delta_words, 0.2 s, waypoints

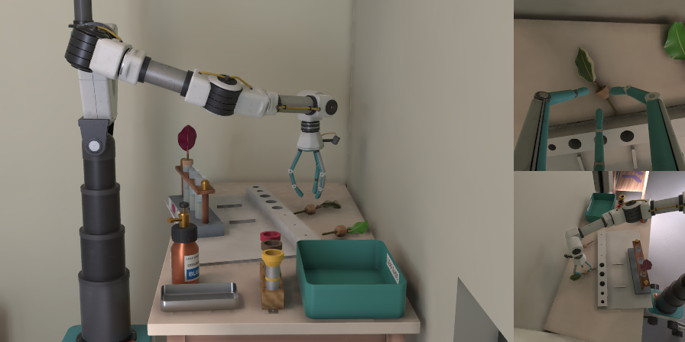R 176 635 2326, 3 100 2, -44 3 -90, 48, tips 0 -30 200, 27 15 199, -26 15 199. Base. Camera 705, 0 24 97, 100 0 0

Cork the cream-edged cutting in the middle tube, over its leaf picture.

R down 14 away 1 close 1t500501499i500500500m500500500 B500500500
